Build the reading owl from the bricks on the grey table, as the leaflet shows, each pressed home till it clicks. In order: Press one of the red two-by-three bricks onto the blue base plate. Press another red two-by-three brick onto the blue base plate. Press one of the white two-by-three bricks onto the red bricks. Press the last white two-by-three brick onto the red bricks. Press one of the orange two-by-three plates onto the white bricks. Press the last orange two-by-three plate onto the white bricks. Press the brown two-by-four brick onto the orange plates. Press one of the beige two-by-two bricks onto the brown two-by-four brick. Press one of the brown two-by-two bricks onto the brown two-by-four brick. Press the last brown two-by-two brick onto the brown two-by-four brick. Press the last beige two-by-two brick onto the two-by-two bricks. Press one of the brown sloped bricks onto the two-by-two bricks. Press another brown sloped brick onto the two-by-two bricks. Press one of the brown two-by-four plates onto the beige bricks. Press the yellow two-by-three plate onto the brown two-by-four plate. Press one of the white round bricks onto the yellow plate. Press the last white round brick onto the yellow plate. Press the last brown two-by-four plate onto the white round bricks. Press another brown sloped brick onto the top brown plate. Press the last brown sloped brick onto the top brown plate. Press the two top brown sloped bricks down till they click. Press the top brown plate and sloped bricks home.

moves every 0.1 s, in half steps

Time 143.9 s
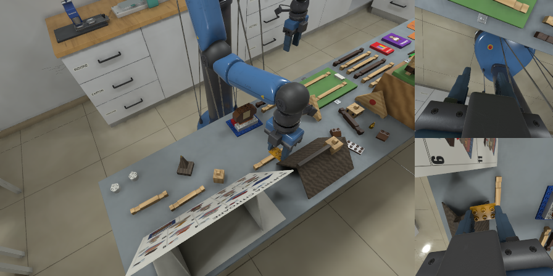C553 R538655349500600499438501578041e496606412 L579652483500600500421500439049e532589548

R464498604502512501500
R465498602502512501500
R465498602503512500500
R465498602501512498500
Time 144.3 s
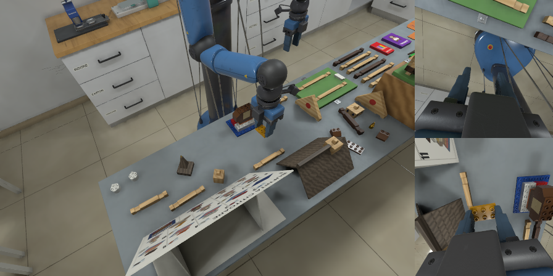C553 R530654371500600500445500584041e484610431 L579652483500600500421500439049e532589548

R465498602500512500500
R463496601502510501500
R463496601502510501500
R467498596502508501500
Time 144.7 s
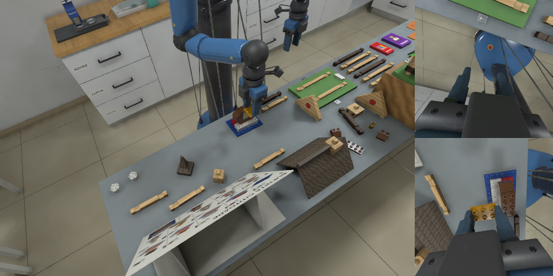C553 R522653394500600500452500588041e468609448 L579652483500600500421500439049e532589548

R470504584501506498500
R477510567501504498500
R487520540
R494526515
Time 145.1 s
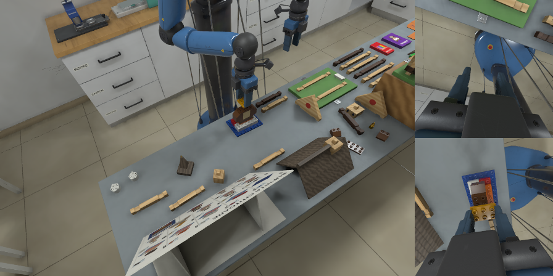C553 R518655406500600500454500589041e455605455 L579652483500600500421500439049e532589548

R499518504
hold
hold
hold
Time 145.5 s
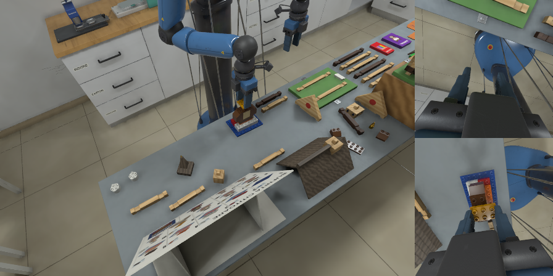C553 R518658406500600500454500589041e455604455 L579652483500600500421500439049e532589548

R502508501
R504514501
R503512500
R501508498
